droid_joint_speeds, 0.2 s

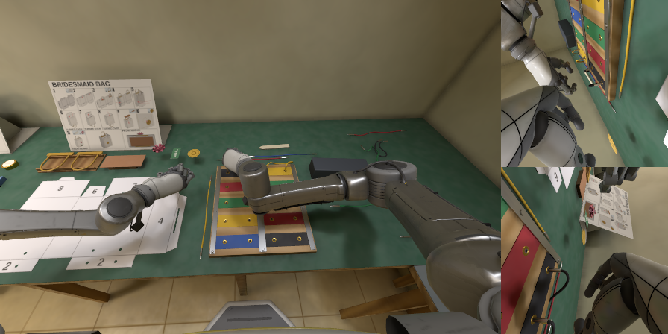R joints 55 31 -85 110 -10 -71 33, 633 12 97, 72 -31 -63, 47 87 11, 20, tips 16 26 123, 17 77 124, 7 47 79, -11 43 70. L joints 47 76 -94 123 -51 -42 48, 565 235 122, 91 18 -38, -19 98 0, 23, tips 15 -23 122, 17 -77 124, 6 -47 80, -11 -44 71. Torso joints 733. Base. Head -2 49. Camera 134 -2 629, 66 -3 -75, -4 -100 0

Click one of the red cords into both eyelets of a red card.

[-0.06, -0.26, 0.31, -0.20, 0.29, -0.25, 0.28, 0.81, 0.000, 0.000, 0.000, -0.001, -0.007, 0.000, 0.000, 0.000, 0.000, 0.000, 0.000, 0.000, 0.00, 0.00, 0.00, 0.00, 0.00, 0.00, 0.00, 0.78, 0.000, 0.000, 0.000, 0.000, 0.000, 0.000, 0.000, 0.000, 0.000, 0.000, 0.000, 0.000, 0.000, 0.000, 0.000, 0.00, 0.00, 0.00]
